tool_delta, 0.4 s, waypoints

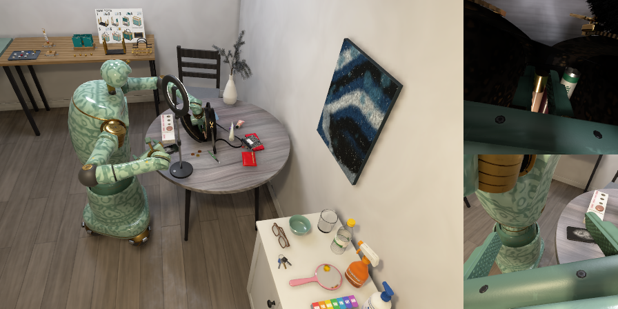R -370 1011 1118, -54 37 76, 70 -30 65, 110. L -126 1274 1623, 20 98 6, 96 -21 21, 18. Base. Camera 1306, 3 68 74, 100 -5 0

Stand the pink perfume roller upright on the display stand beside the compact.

R501500500 L488511487483506496494 B500500500
